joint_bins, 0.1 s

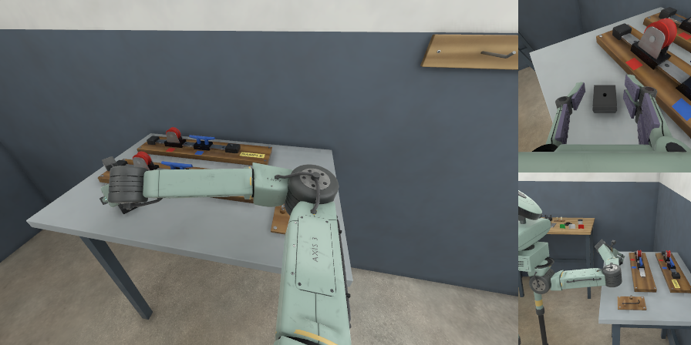R joints -4 96 -84 113 -128 60 62, 521 580 59, 31 75 -58, 92 -38 0, 65. Torso joints 582. Base. Camera 237 33 468, 75 31 -58, 38 -93 0

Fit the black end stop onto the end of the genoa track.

128 128 125 129 126 127 130 138 126 128 128 128
